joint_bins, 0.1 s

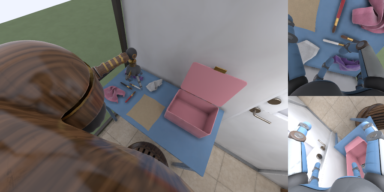R joints 78 99 -80 100 100 -98 -67, 604 -543 1289, 0 0 -100, 0 100 0, 195, tips 0 -110 179, 109 0 179, 0 109 179, -109 0 179. L joints 81 57 -91 103 58 -97 -5, 578 495 926, -1 0 -100, -90 43 1, 30, tips 0 26 163, 146 0 158, 0 -24 163, -146 0 158. Torso joints 458. Base. Head 35 58. Camera 92 39 1684, 43 31 -85, 57 -82 0

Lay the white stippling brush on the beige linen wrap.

128 128 128 128 128 128 128 255 128 128 128 128 128 128 128 128 128 128 128 128 127 126 129 125 126 128 134 35 128 128 128 128 128 128 128 128 128 128 128 128 128 128 128 128 128 128
